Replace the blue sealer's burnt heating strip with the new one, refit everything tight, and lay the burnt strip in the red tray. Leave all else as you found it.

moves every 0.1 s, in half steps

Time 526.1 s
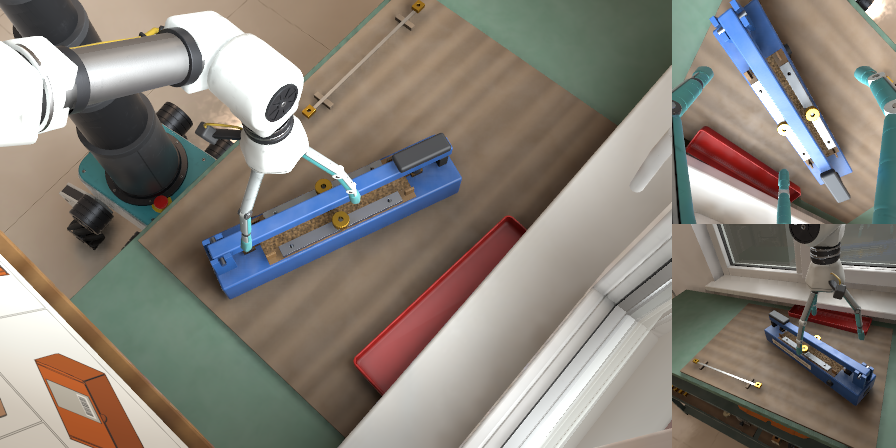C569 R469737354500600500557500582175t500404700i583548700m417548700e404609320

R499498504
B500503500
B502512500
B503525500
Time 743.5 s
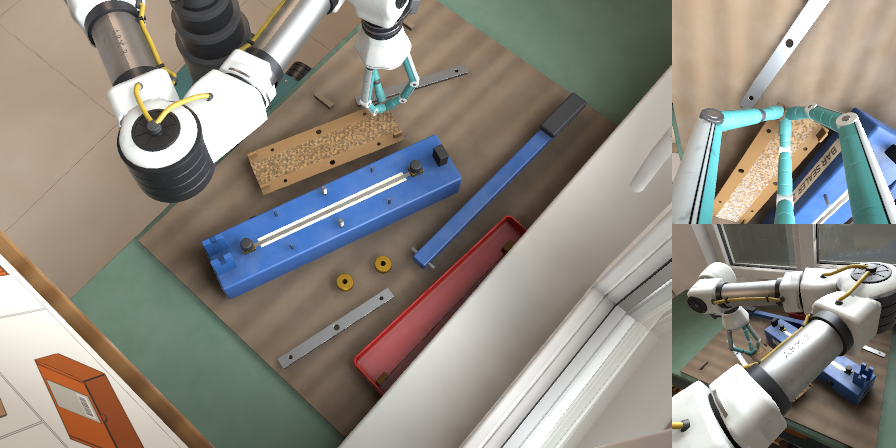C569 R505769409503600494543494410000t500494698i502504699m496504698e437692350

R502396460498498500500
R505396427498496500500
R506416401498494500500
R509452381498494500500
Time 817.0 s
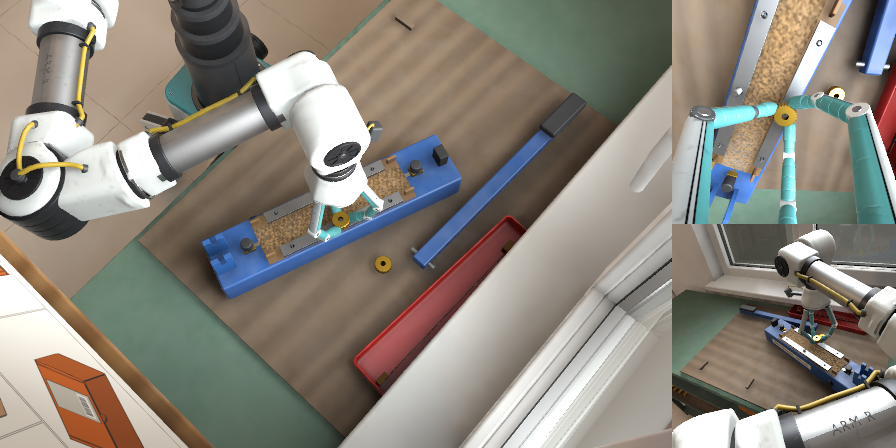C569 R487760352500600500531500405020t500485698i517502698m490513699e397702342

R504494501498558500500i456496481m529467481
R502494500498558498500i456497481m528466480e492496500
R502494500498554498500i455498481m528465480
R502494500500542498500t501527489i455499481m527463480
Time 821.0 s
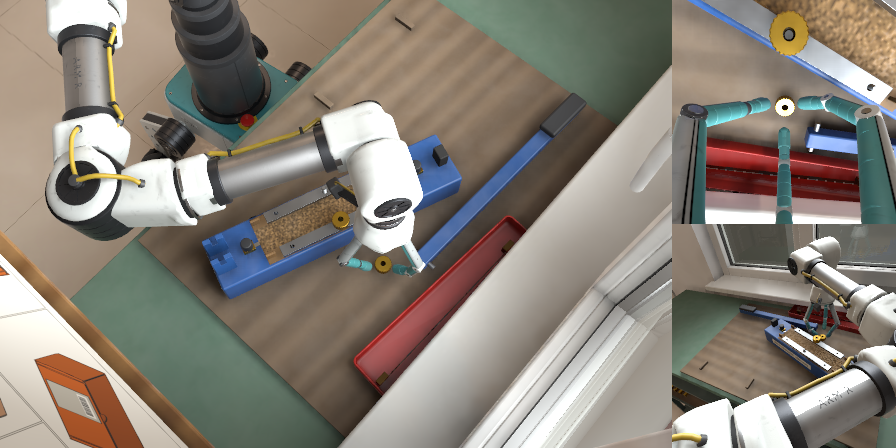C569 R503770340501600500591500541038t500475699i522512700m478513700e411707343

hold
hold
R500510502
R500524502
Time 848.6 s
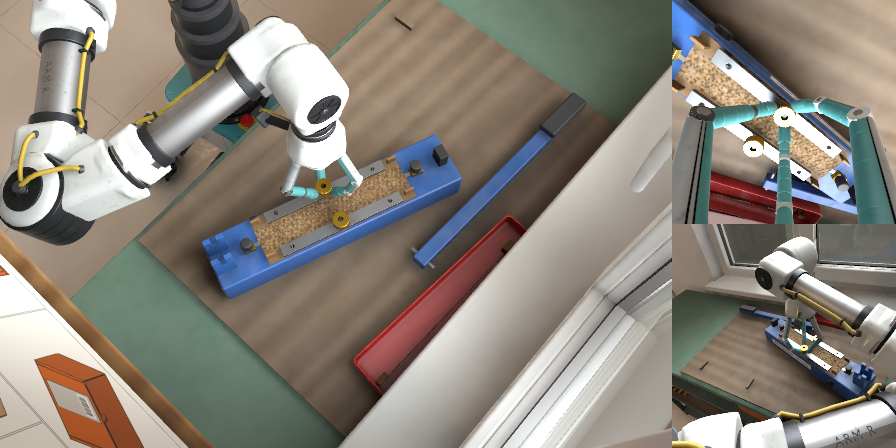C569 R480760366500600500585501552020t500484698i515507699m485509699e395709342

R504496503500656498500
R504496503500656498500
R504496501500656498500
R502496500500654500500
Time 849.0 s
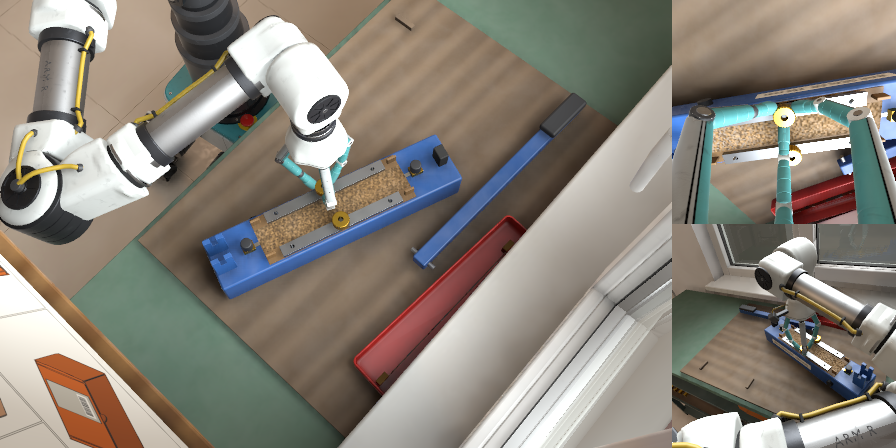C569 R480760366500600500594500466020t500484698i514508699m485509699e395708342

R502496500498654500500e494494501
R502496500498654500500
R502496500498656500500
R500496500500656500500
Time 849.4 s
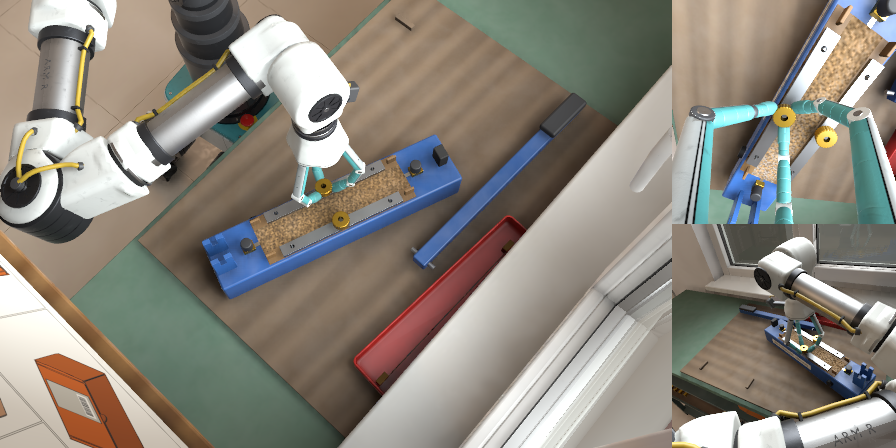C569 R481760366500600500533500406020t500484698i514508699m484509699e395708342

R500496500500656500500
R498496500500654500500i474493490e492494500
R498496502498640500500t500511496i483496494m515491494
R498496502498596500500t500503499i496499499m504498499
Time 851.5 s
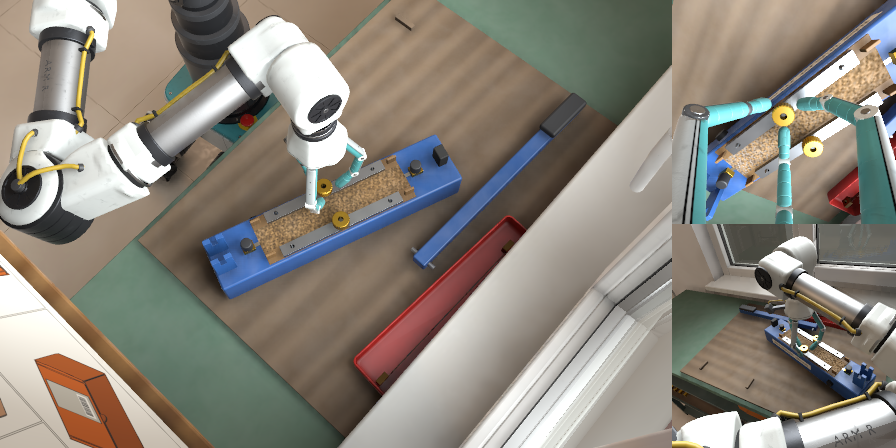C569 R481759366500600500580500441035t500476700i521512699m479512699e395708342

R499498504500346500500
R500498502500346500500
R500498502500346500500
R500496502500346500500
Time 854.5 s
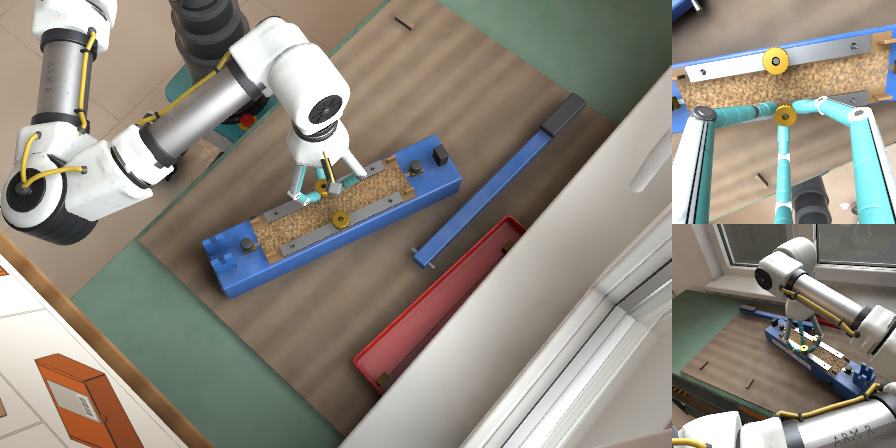C569 R481760366500600500405500532020t500485699i515509699m486508698e396710342

R497494504500646500500
R497494504500646500500
R499494504500644500500e496492499
R499496506500644500500
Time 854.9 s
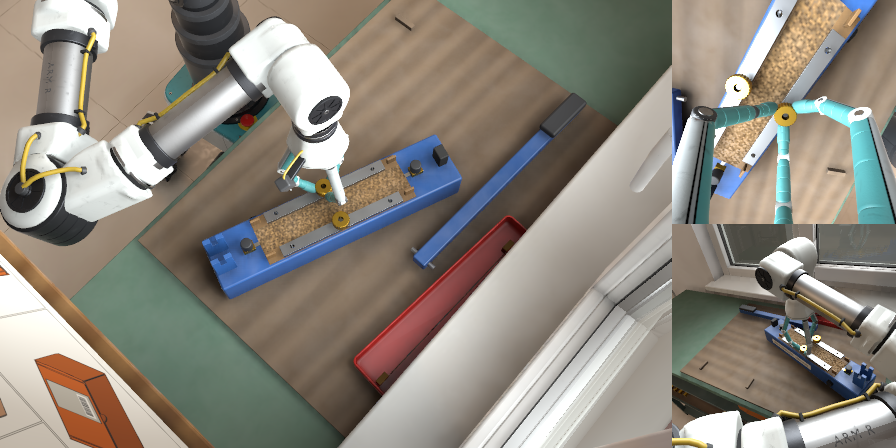C569 R481760366500600500460500592020t500485699i515509699m486508698e395710342

R499494506500644500500
R499494506500646500500m535482483
R499494506500644500500
R501494506500644500500
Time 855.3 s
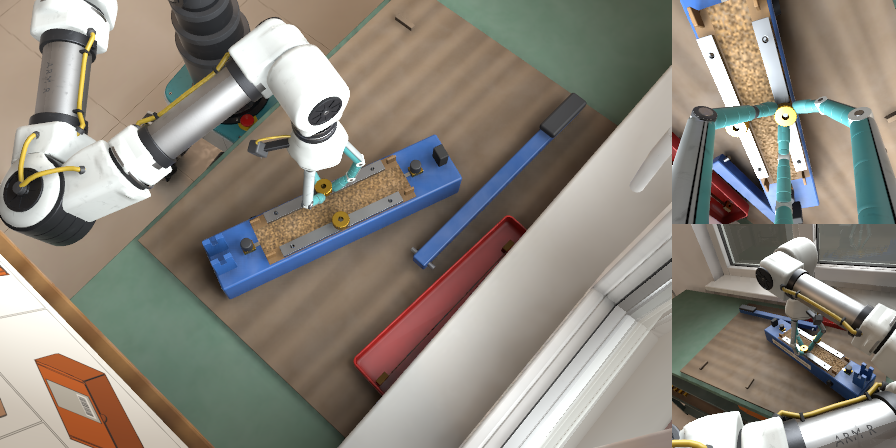C569 R481760366500600500541500591020t500485699i515509699m486508698e395709342

R501494506500644500500
R501494506500644498500e494494501
R503494507498644498500
R503494507498646498500
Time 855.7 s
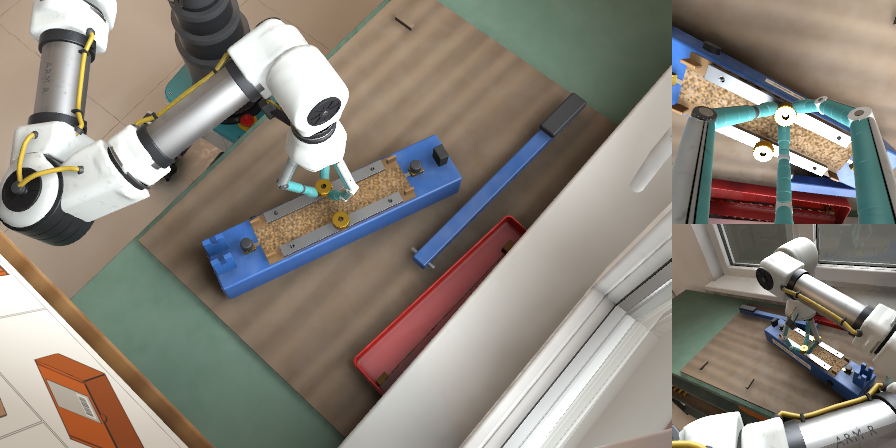C569 R480760366500600500595500532020t500485699i515509699m486508698e395709342

R503494507500646500500
R503494505500646500500
R505494505500636498500e496494501
R505494505498614498500
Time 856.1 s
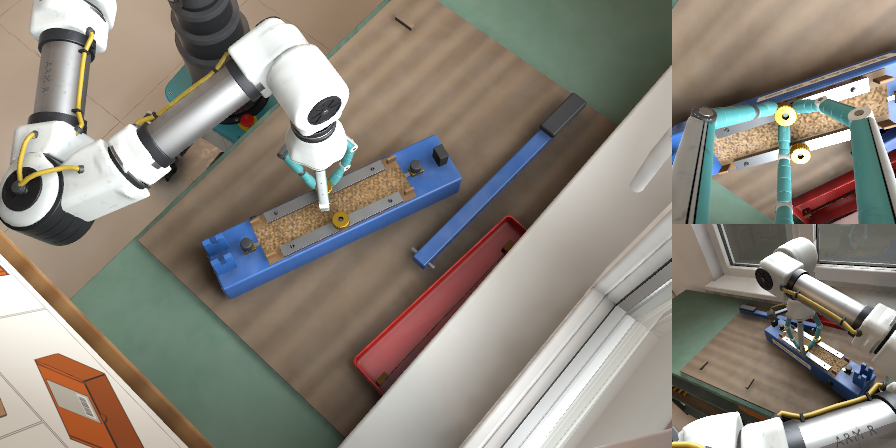C569 R480760366499600500588501452020t500485699i515509699m486508698e395709342

R503494505498590498500
R504494503500572498500
R504494503500566500500
R505494503500564500500
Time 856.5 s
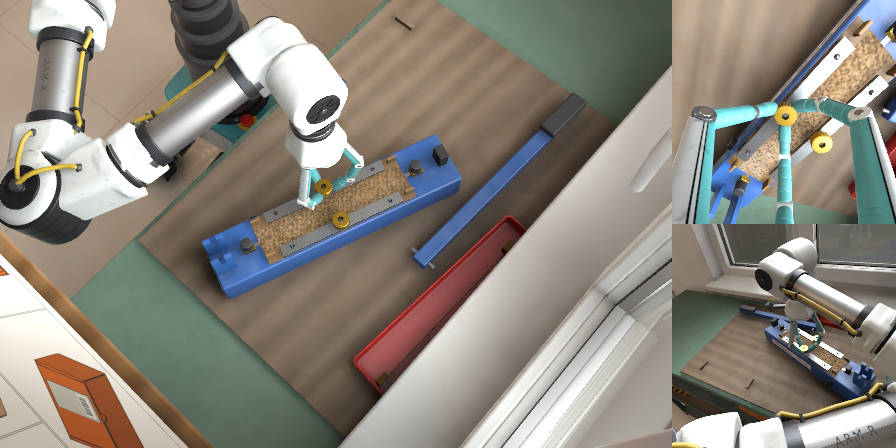C569 R480760366500600500556500417020t500485699i516508699m487509698e395708342

R505494503500564500500
R505494503498564498500t501529488i461480480
R505494503498564498500
R505494503498564498500t501529488i460482480m531479483
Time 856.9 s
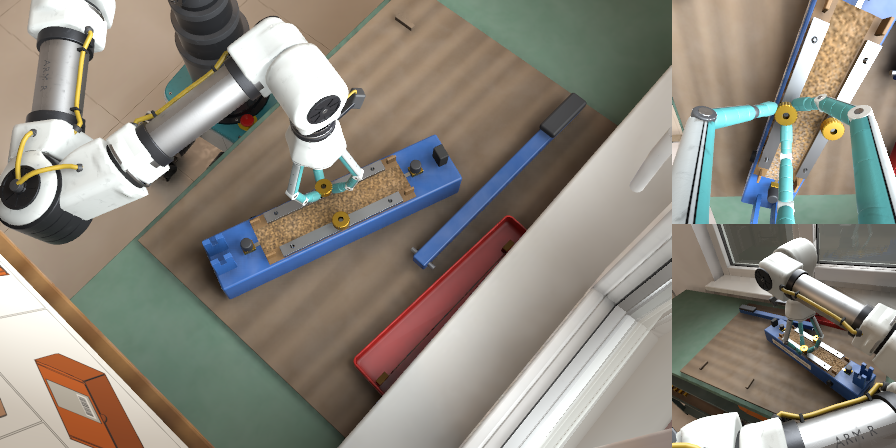C569 R480760366500600500523500403020t500485699i517506699m488510698e395708342

R506494501500560498500e494494499
R506494501500548498500t501529489i458484480m530477483
R504494501500536500500t501529489m529475483
R502494500498526500500t501529489i459486481m531473482
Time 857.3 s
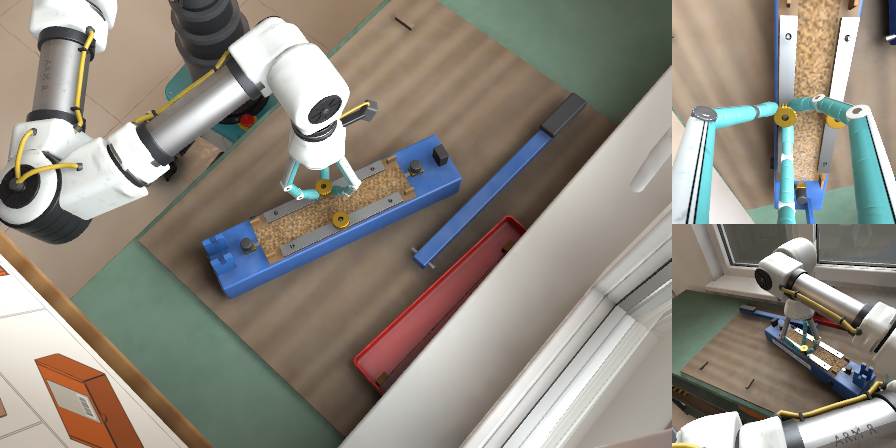C569 R481760367500600500494500400019t500486699i516504698m488513698e395708342

R500494500498522500500t501528489i459488481m531471482
R500494500498520500500
R500494500500526500500t501528488i458491481m529469481
R500494500500538500500t501529489i458492481m528468481
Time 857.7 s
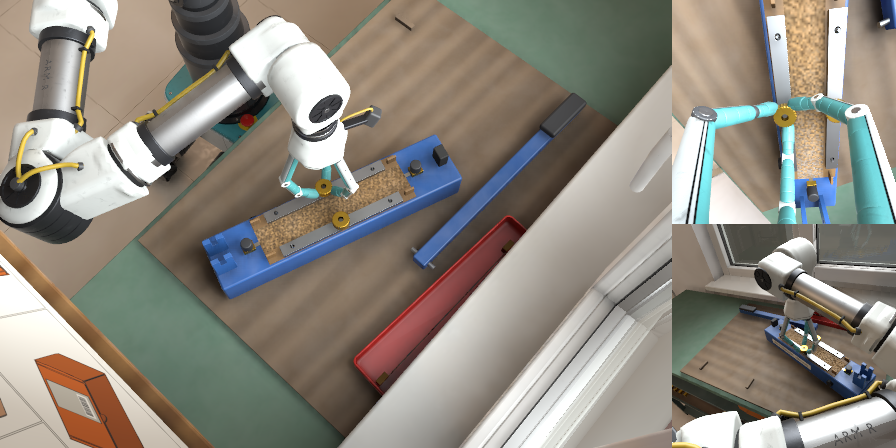C569 R481760366500600500482500402019t500486699i516502698m488513698e395707342

R500494502500546498500t501529489i457494481m528467481
R500494502498544498500t501528489i457495481m527465481
R498494502498534500500t501528489i457496481m526464481
R498494502498528500500t501528489i456497481m525463481
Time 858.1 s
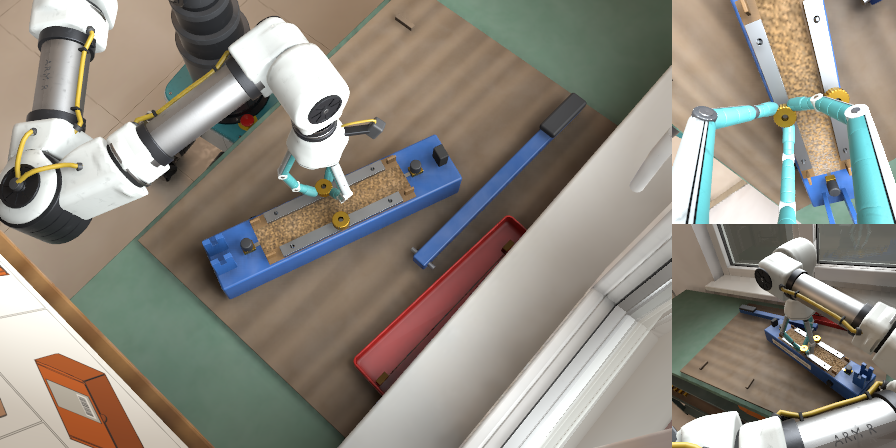C569 R481760366500600500460500409019t500486699i515502698m489514698e395708342

R499498504500494500500t501528489i455498481m525462481
Rt501528489i455499481m525461481
Rt501528489i455500480m524460480
Rt502528489i455500480m525459480
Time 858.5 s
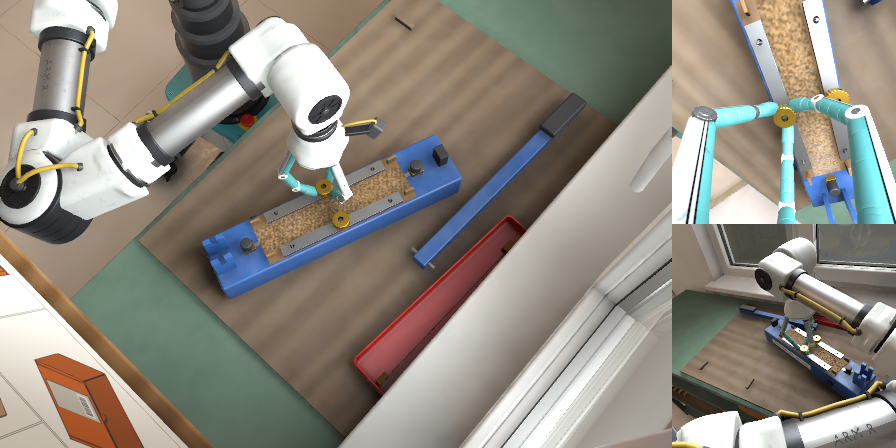C569 R481760366500600500462500408019t500486699i515504698m487513698e395708342

R497496504t502528489i455500480m525459480
Rt501518493i470496488m520474488
Rt500504499i493500498m504493498
Rt500499500i501500500m500501500
Rt500499500i501501500m499501500
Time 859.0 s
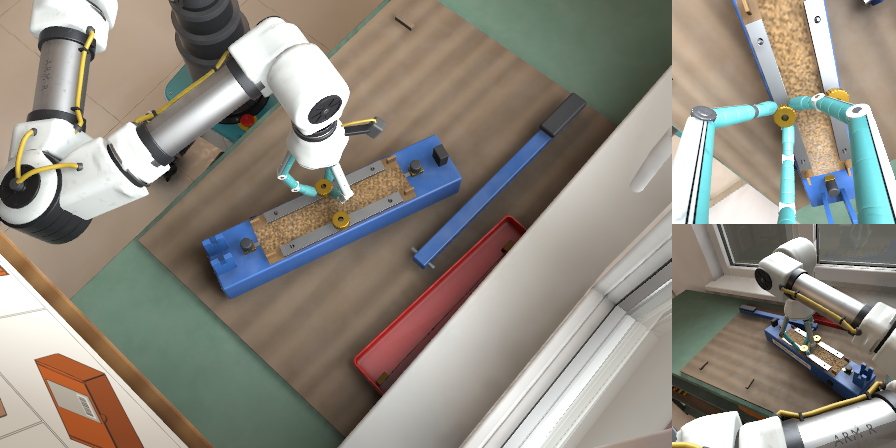C569 R481760366500600500462500407023t500484699i517503699m487514699e395708342

Rt500499500i500502500m498500500
Rt500498500i500502500m497500500
Rt500492500i504506500m493501500
Rt500492500i505509500m493501500
Rm496499500
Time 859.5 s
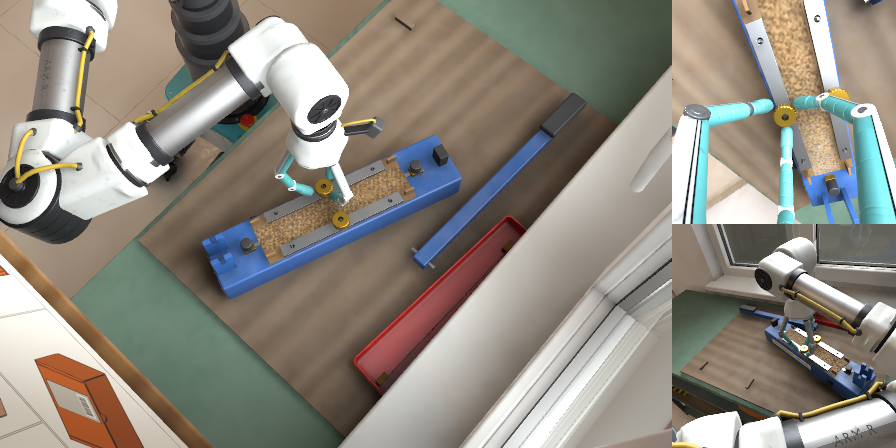C569 R481760366500600500462500408035t500477699i521509699m480515699e395708342

R500492502i501504500
R500476502m500498501
R505460503500498500500t500494501i504502501m495501501
R525454507500490500500t500490500i508504500m491504500
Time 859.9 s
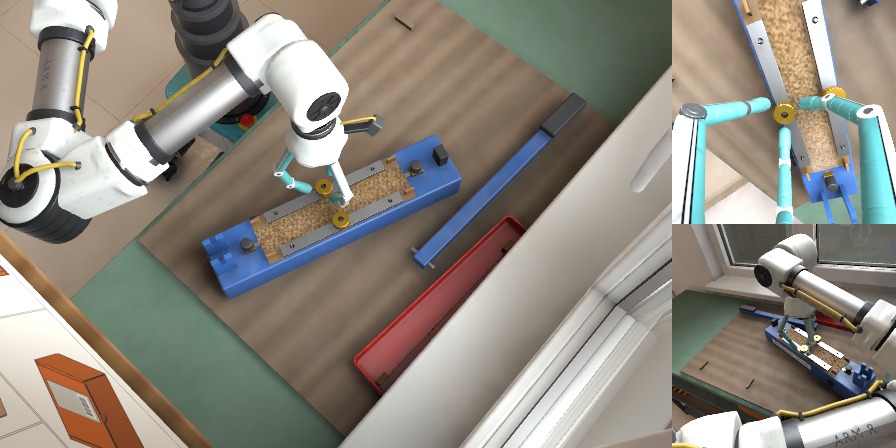C569 R481757366500600500462500407040t500474699i523513699m478514700e395707342

R551458511500478500500t500491500i508504500m492504500e553472499
R588466517500462500500e585464502
R617472518500448500500e609452508
R636478522498440500500e627464516
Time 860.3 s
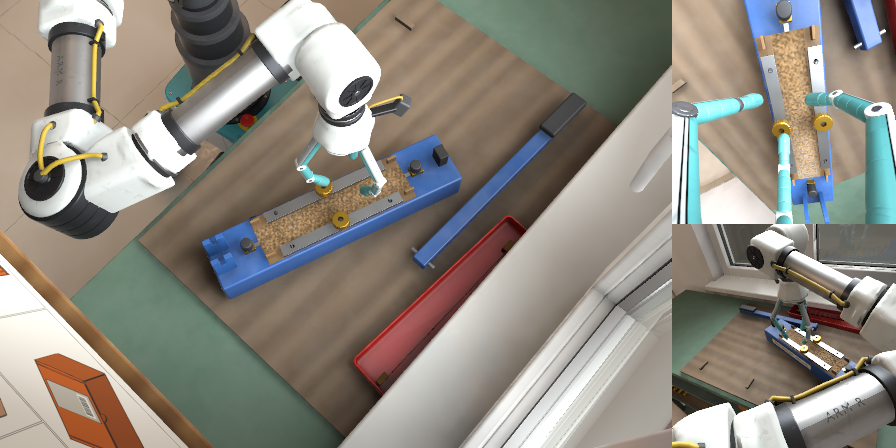C569 R493751368500600501479501402057t500465699i531517699m470517700e408701342

R645484522498436500500e634476526
R646492525498434500500e632474534
R646498523500434498500e624474540
R645504522498434498500e626480551
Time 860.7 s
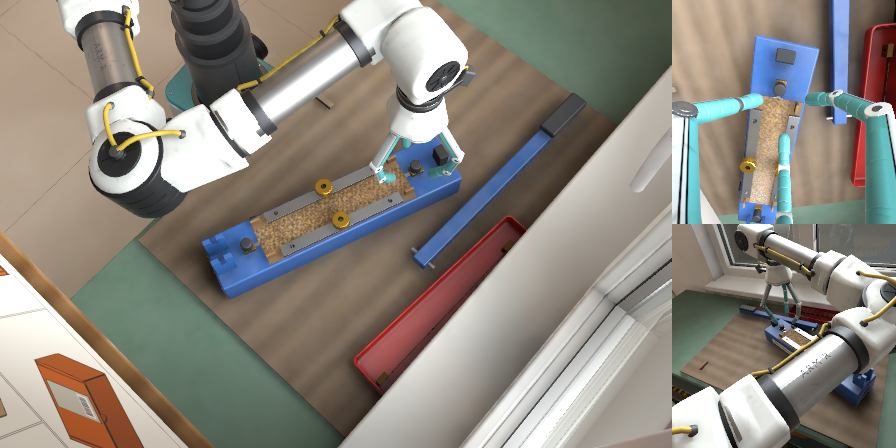C569 R517750372499600501517501401057t500465699i531517699m470517700e431696347

R645508522498436498500e623494558
R643518522498436498500e625504567
R640530523498436498500e619512574
R631548519498440498500e611520576
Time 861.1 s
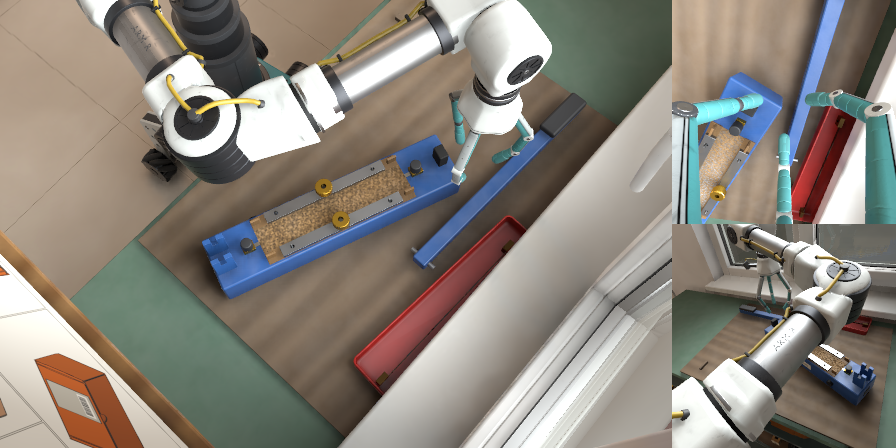C569 R541753375499600501551501414057t500465699i531517699m470517700e453695358

R613558518498448498500e597526575
R577562514498464498500e564530554
R545556507499480496500
R518536504
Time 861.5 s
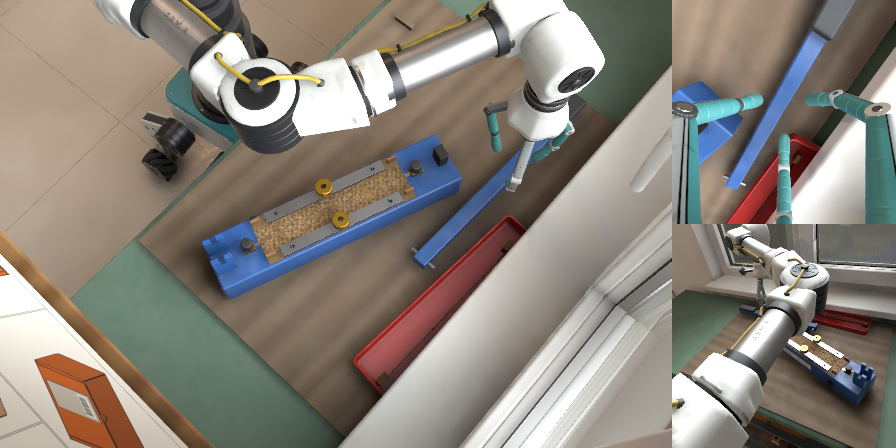C569 R557763377499600500571501429057t500465699i531517699m470517700e466699369

hold
hold
R499498504500500500500
hold
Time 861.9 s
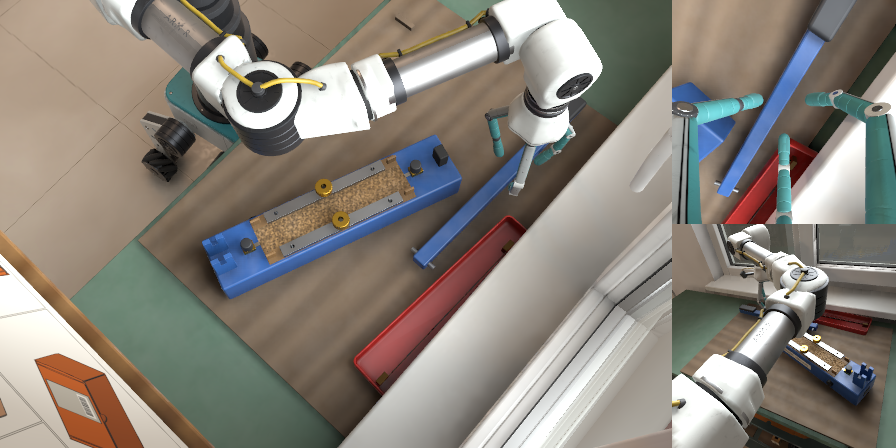C569 R558765377500600500571500430057t500465699i531517699m470517700e466700369

hold
R499510506500506500500
R499522506500512500500
R499536506500512500500
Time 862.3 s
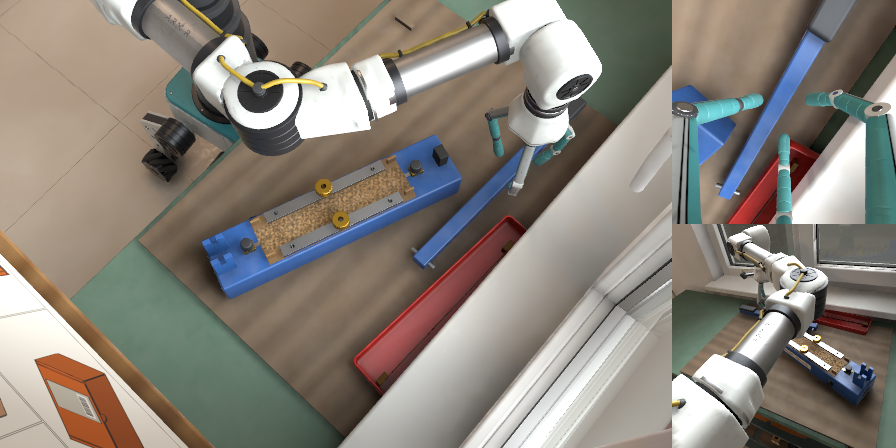C569 R558766377500600500569500428057t500465699i531517699m470517700e466701369

R499540504
R499540504
R498534502
R500522502
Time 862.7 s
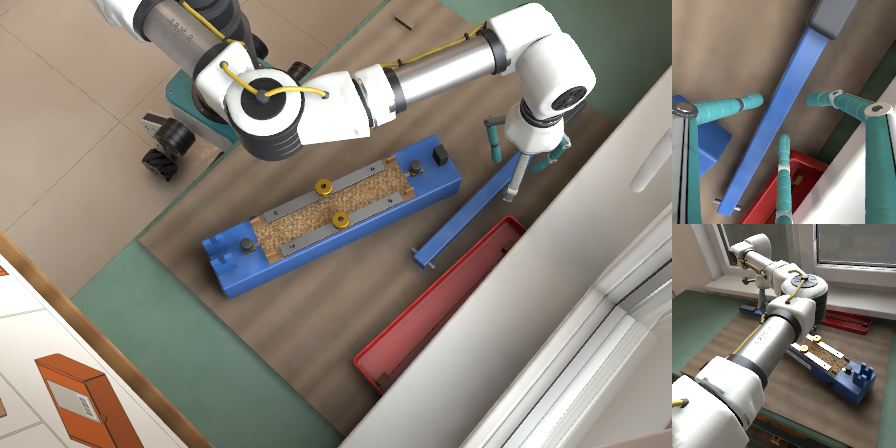C569 R558773377500600500567500426057t500465699i531517699m470517700e466705369

hold
hold
Rt500502500i498499500m502498500
Rt500504500i496498500m504497500
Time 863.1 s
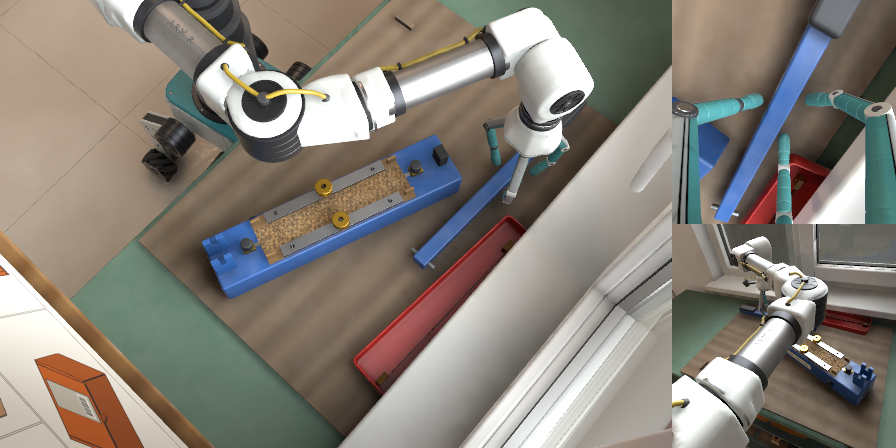C569 R558775377500600500567500426055t500466699i530517699m471517700e466706369

Rt500504500
Rt500504500i496498500m505498500
Rt500504500i496498500m505498500
Rt500504500i496498500m505498500
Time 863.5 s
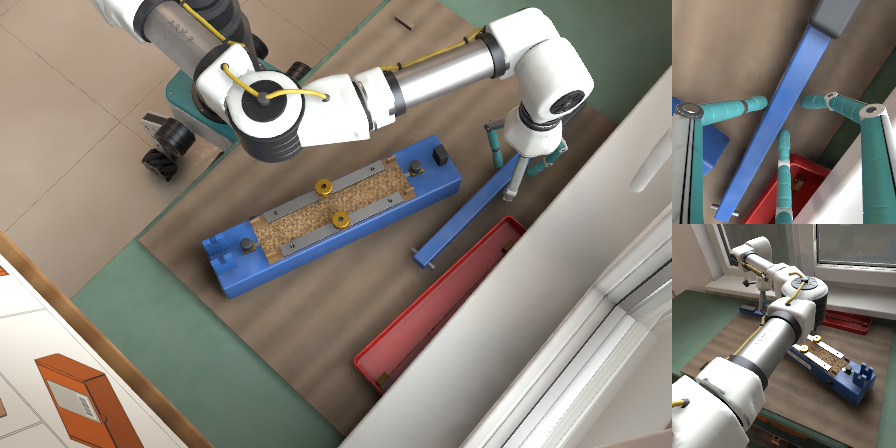C569 R558775377500600500567500426043t500471699i525514699m477514700e466706369

Rt500504500i496498500m504497500
Rt500504500i496498500m504497500
Rt500504500i496498500m504497500
Rt500499500i496498500m504498500
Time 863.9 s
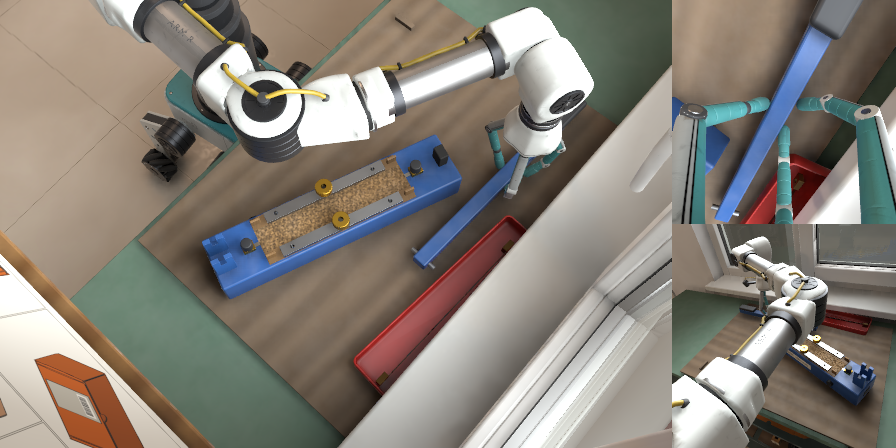C569 R558775377500600500567500426034t500474700i520512699m481511700e466706369

Ri497498500m505497500
Ri497498501m505497500
Ri497498501m505497500
Ri496498500m505496499
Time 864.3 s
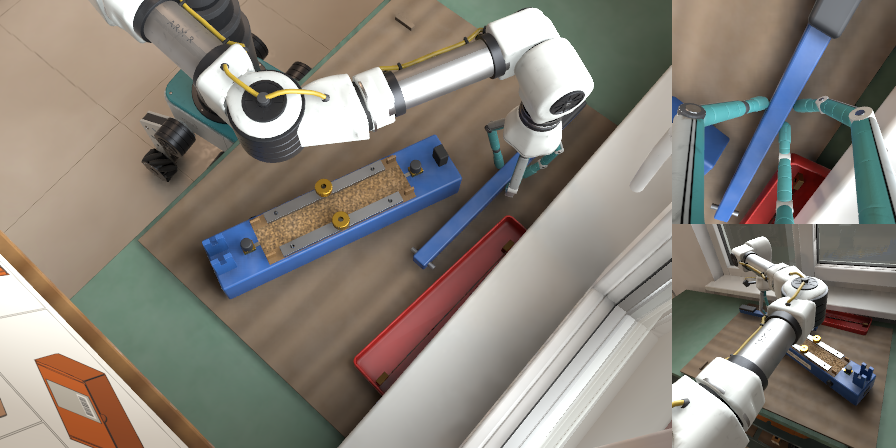C569 R558775377500600500567500426030t500472700i516510700m486509700e466706369

Ri495497499m505496499
Ri495497499m505496499
Ri496497500m505496500
Ri496498500
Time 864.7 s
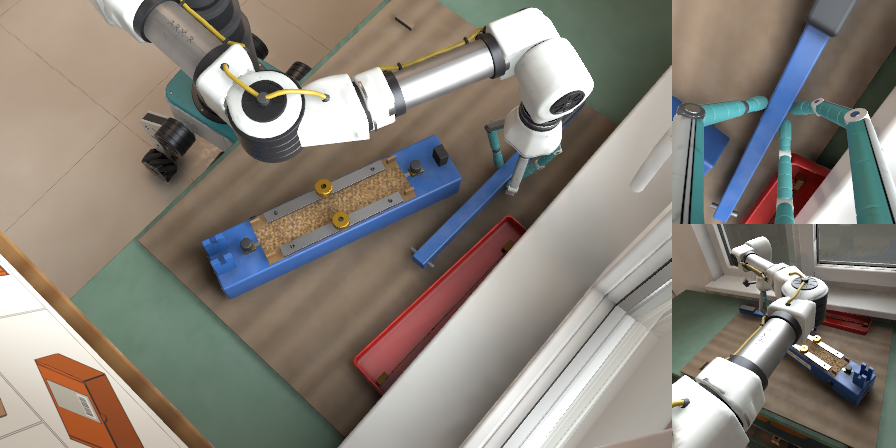C569 R558775377500600500567500426024t500472700i511507700m490508700e466706369

Ri501500500m505496499
Rm506495499
Rt500501500
Rm505495499
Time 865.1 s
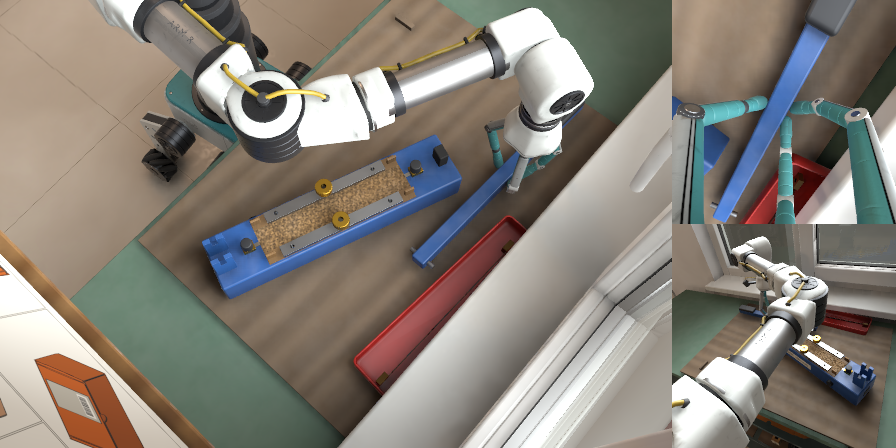C569 R558775377500600500567500426022t500471700i512507699m493507701e466706369

Rt500504499i496497499m505494497
Rt500514496i485491494m516488492
Rt500523493i475486488m525483486
Rt500525492i475485488m526481485
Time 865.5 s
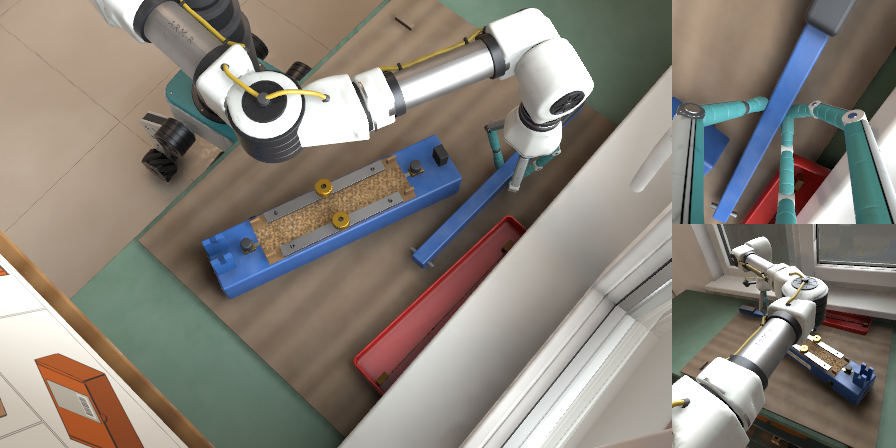C569 R558775377500600500567500426015t500473699i507506697m498506698e466706369

Rt500525492i477484488m524480485
Ri476484488m523479486
Rt500523493m525481485
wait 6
R497484504
R497474504
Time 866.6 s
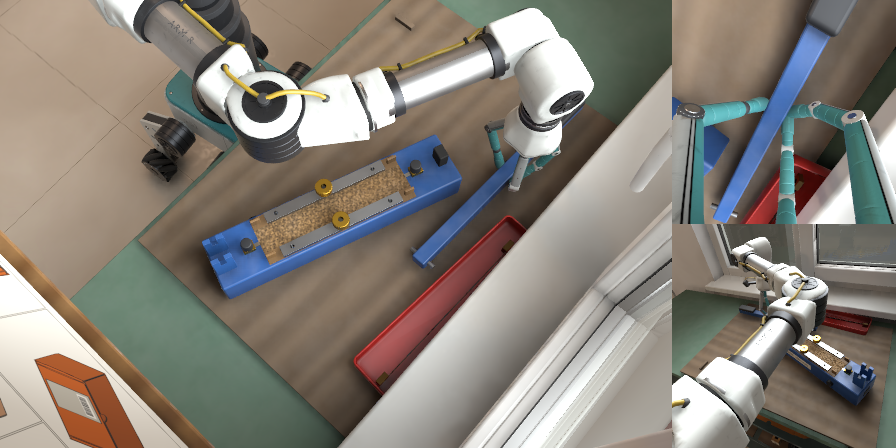C569 R558775377500600500567500426015t500474699i506506698m499506698e466706369

R500466502
R500466502
R500474502
hold
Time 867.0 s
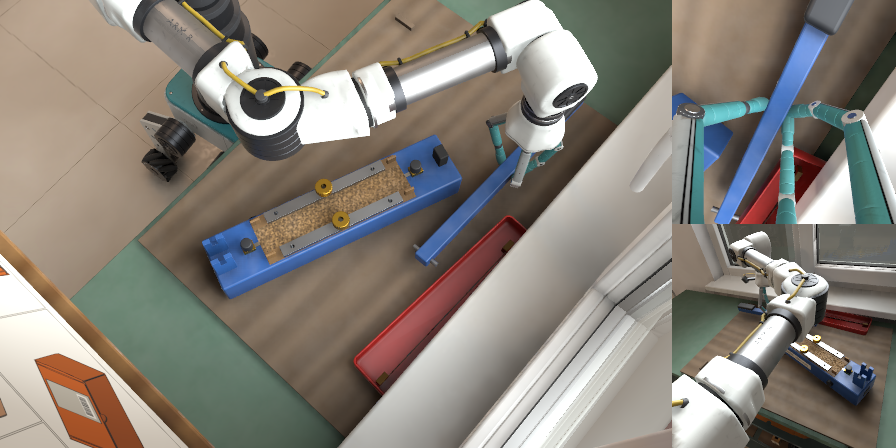C569 R558770377500600500567500426015t500474699i507505698m499506698e466704369

hold
hold
hold
R489470502500502500500
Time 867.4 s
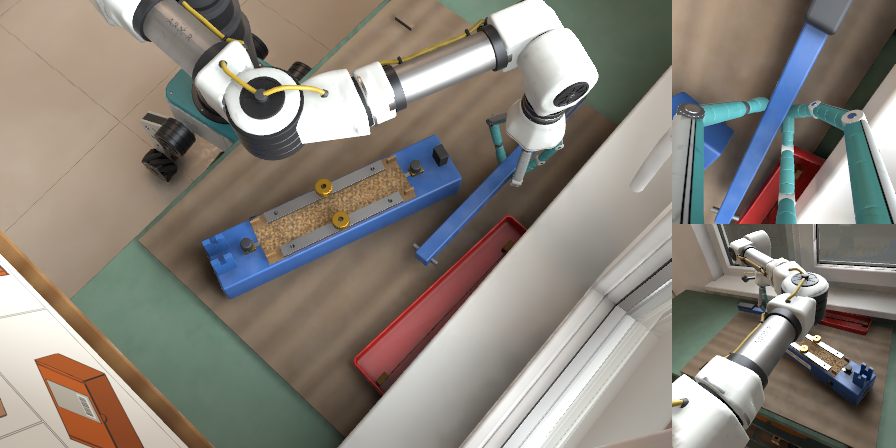C569 R558770377500600500567500426015t500474699i507505698m499506698e466704369

R476444497500504500500e485472485
R443418488500508500500e455462460
R408408479502514500500e427460440
R378414470502518502500e397468425
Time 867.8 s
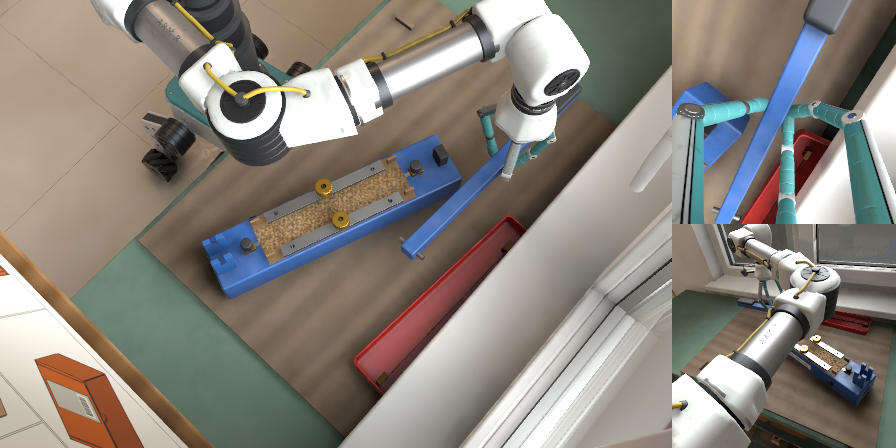C569 R550760375500600500564500423015t500474699i507505698m499506698e459698363

R360424465504522503500e381476424
R351440463504522503500e372484428
R345450461504524503500e364490435
R341460460504524503500e357496441
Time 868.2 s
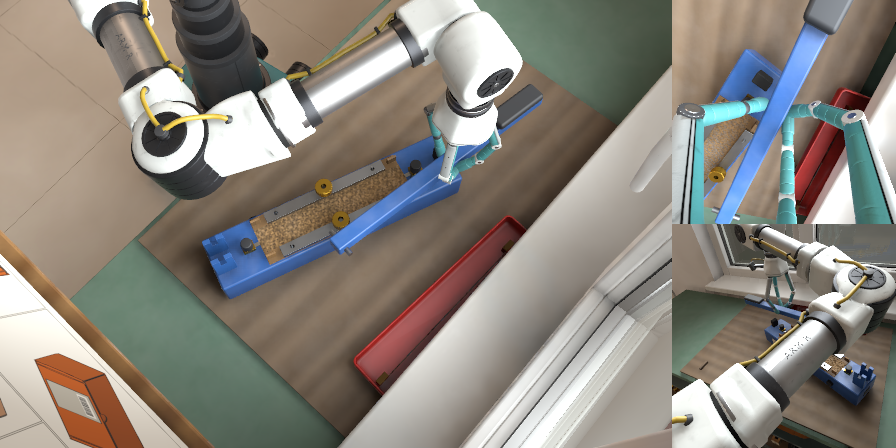C569 R527749369500600502554501416015t500474699i507505698m499506698e438695350

R341468460505524503500e353500451
R343478461505524503500e349500462
R351486463505522503500e352504473
R375500472504518503500
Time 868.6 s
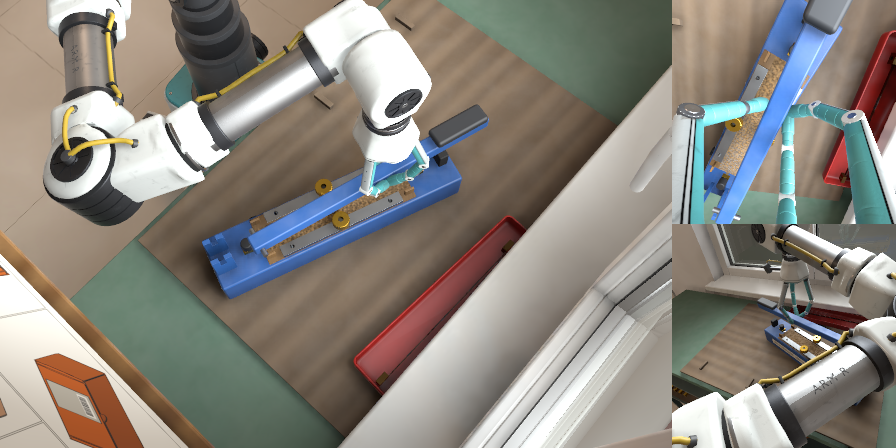C569 R501745362500600504542503409015t500474699i507505698m499506698e413694343

R410512481502514502500
R453514492
R480506498
hold
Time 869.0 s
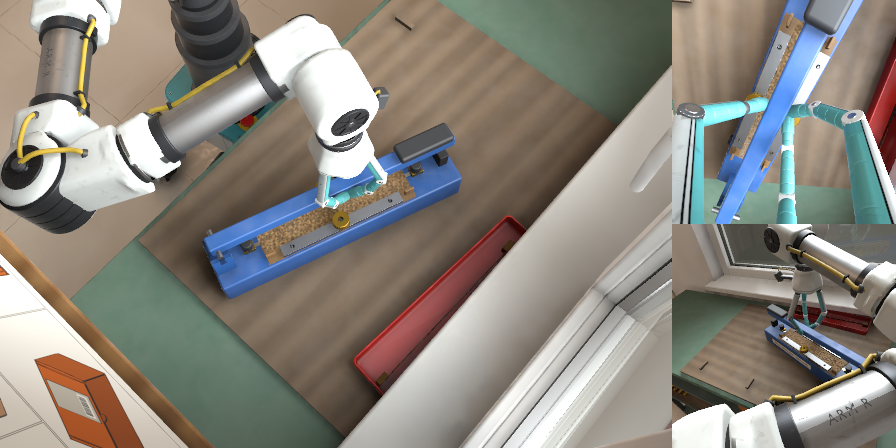C569 R489748359500600504537504407015t500474699i507505698m499506698e401696342

R500496502502500502500
hold
hold
R499494504
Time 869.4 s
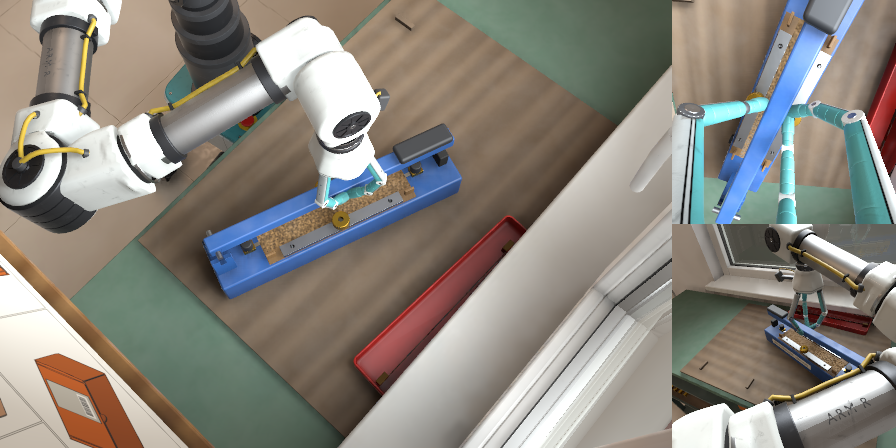C569 R489748359499600505537505407015t500474699i507505698m499506698e402696342

R499496504
R500500502500500498500
R502506502
R500510502
